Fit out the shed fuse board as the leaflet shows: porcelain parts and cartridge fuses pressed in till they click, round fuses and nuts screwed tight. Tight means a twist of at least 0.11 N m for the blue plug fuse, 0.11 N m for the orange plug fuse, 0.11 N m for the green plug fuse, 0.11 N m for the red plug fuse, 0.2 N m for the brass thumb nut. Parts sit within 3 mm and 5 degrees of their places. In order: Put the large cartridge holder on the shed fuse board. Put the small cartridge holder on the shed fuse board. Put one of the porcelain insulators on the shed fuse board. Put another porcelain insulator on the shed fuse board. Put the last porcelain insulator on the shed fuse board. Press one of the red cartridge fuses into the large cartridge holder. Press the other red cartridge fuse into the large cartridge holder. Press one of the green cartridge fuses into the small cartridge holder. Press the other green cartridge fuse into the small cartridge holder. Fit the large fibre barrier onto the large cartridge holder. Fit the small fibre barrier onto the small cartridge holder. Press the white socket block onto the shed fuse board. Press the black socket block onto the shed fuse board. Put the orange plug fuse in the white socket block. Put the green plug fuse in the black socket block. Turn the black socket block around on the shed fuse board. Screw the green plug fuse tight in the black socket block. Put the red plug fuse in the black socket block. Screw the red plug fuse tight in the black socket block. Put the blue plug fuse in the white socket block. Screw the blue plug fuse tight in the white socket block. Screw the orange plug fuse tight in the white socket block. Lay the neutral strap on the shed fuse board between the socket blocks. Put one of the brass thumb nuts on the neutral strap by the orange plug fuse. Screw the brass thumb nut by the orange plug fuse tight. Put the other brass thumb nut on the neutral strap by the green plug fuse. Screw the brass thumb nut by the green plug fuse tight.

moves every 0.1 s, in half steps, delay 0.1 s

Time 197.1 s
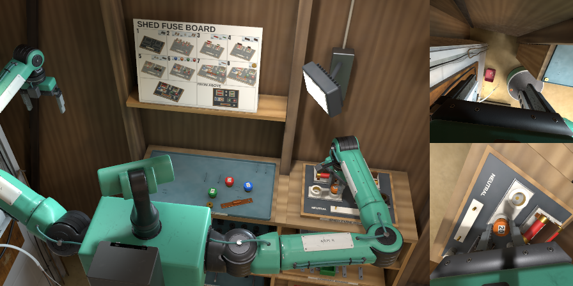C544 R606832532500600501455499589033e614785439 L350764566501600500599499486110e308746492

R501504499503616503500
R501504499503616503500e500496500 Le503498500
R501504499501616501500
R501504499501616501500
R501504499501616501500
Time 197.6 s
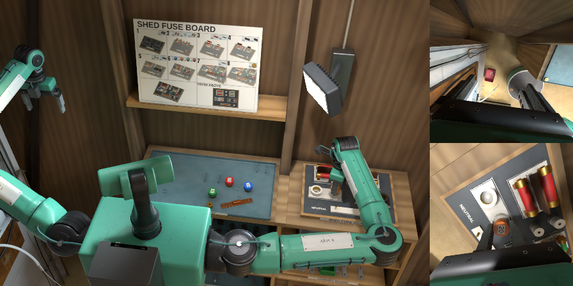C544 R606832532499600501553499585033e614785439 L350764566501600500599499486110e309746491

R501504499501608501500
R500504497500570500500
R500504497500528500500
hold
hold
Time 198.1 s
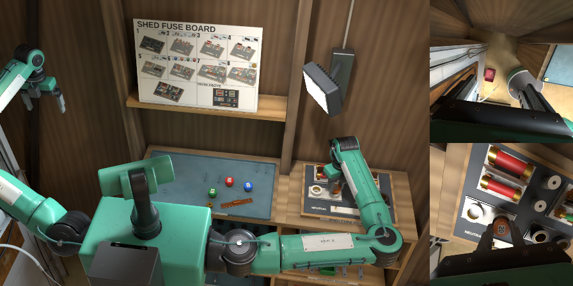C544 R606833532500600502593500538033e615785438 L350764566501600500599499486110e309746491

R500500497
R500498497500500500510
R500498497500500500508
hold
hold
hold
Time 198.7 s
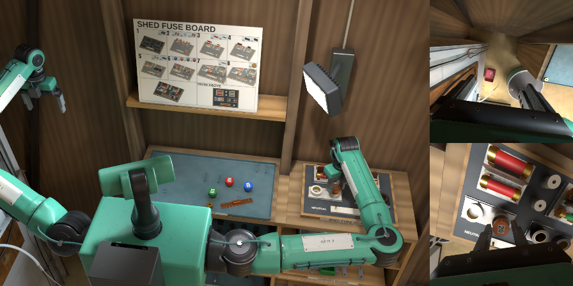C544 R606833532500600502593500538041e615785438 L350764566501600500599499486110e309746491

hold
R499494499
R499480499
R493464499500498500500
R463466500500482500500
R429476500500464500505e497488517
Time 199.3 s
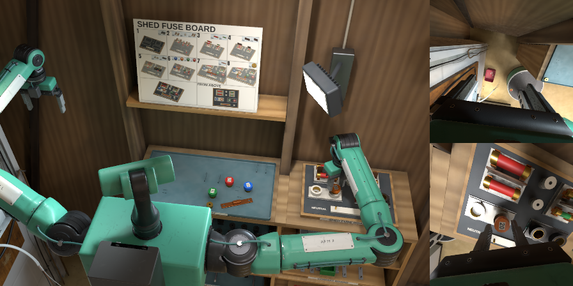C544 R605828532499600502592500539041e614785439 L350764566501600500599500486110e309746491

R401488503500452500500e497486528
R387492503500446500500e496488538
R378498504500442500500e495488545
R377498502500442500500
R377498502500442500500
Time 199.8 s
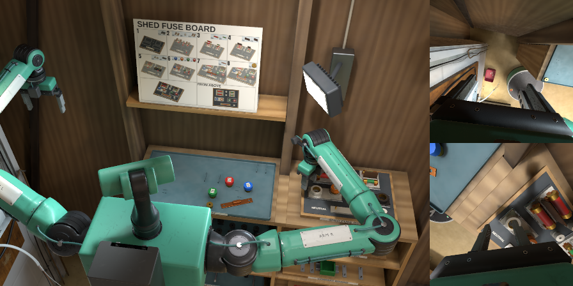C544 R577826533500600502564499576046e614782446 L350764566501600500599500486110e309746491

R377498502500442500500
R377498502500442500500
R374498502499442501500e475478585
R373498504499442501500e468476592
R373498504500442500500e460476598
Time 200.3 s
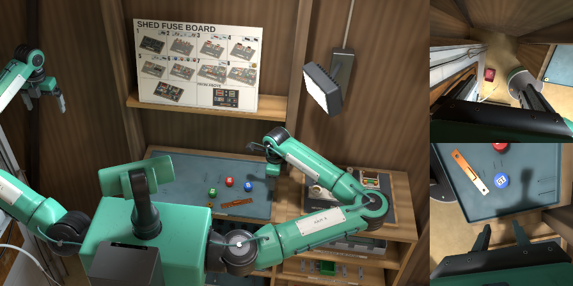C544 R545826534500600501517499599046e610778464 L350764566501600500599500486110e309746491

R371500502500442500500
R373500504499442501500
R376502504499444501500
R383506502501448501500
R398514501501456501500
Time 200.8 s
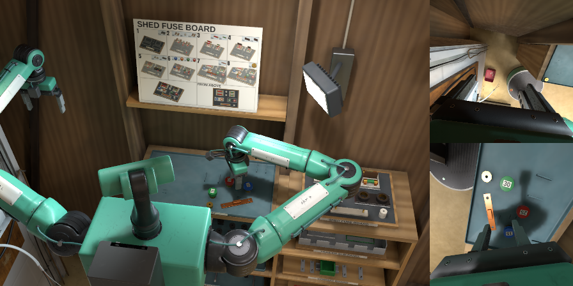C544 R512826535501600500465500594046e596773490 L350764566501600500599499486110e309746491

R421522500500466503500e447502563
R446526500499476501500
R466524500500482500500
R484516499501490501500
hold
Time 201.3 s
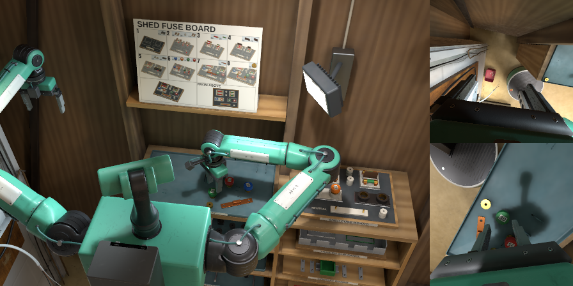C544 R495832536501600500443501582046e583774506 L350764566501600500599499486110e309746491

hold
hold
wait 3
R504500499
hold
hold
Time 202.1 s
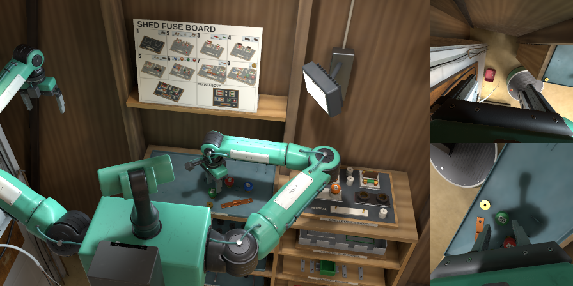C544 R495833536500600500442500582046e583774506 L350764566501600500599499486110e309746491

hold
R494506497
R490514496
R490526496501498499500
R497534497
R500532497
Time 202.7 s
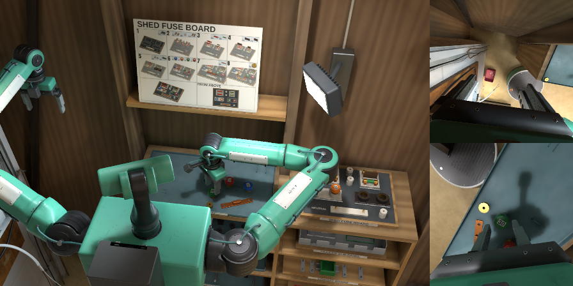C544 R493836536500600501442500582046e582776507 L350764566501600500599499486110e309746491

R503522497500500500500
hold
R501502499
hold
R501500499500500500460
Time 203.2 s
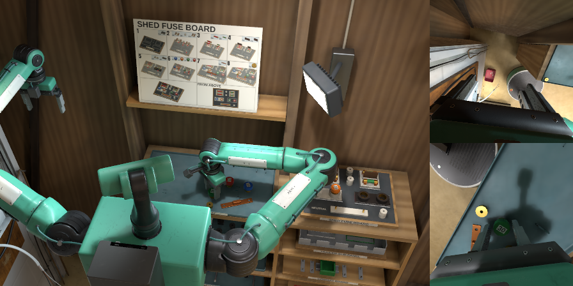C544 R493841536501600501442500581046e582779508 L350764566501600500599499486110e309746491

R501498499500500500460
R501498499500500500464
hold
hold
hold
R503482497500494500500
